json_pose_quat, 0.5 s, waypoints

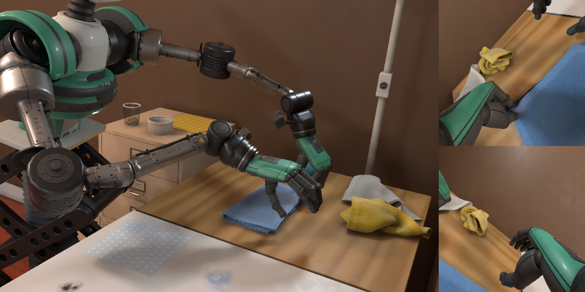R 663 -150 251, 47 -6 -88, 87 -10 47, 59, tips 15 10 124, 21 84 125, 4 84 125, -13 85 122, -27 87 109. L 661 58 203, -22 10 -97, -88 40 24, 0, tips 15 -39 125, 21 -52 126, 4 -52 126, -13 -48 121, -28 -50 110. Base. Camera 694 -1023 670, -22 92 -33, 97 25 7
{"right": {"position": [0.663, -0.150, 0.251], "rotation": [0.183, 0.724, 0.645, 0.162], "gripper": 0.059, "thumb": [0.015, 0.010, 0.124], "index": [0.021, 0.084, 0.125], "middle": [0.004, 0.084, 0.125], "ring": [-0.013, 0.085, 0.122], "little": [-0.027, 0.087, 0.109]}, "left": {"position": [0.661, 0.058, 0.203], "rotation": [0.064, 0.539, -0.834, -0.103], "gripper": 0.000, "thumb": [0.015, -0.039, 0.125], "index": [0.021, -0.052, 0.126], "middle": [0.004, -0.052, 0.126], "ring": [-0.013, -0.048, 0.121], "little": [-0.028, -0.050, 0.110]}, "base": [0.000, 0.000, 0.000]}

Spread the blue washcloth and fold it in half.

{"right": {"little": [-0.027, 0.086, 0.109]}, "left": {"gripper": 0.031, "thumb": [0.015, -0.024, 0.124], "index": [0.021, -0.070, 0.125], "middle": [0.004, -0.070, 0.126], "ring": [-0.012, -0.070, 0.121], "little": [-0.028, -0.072, 0.110]}}
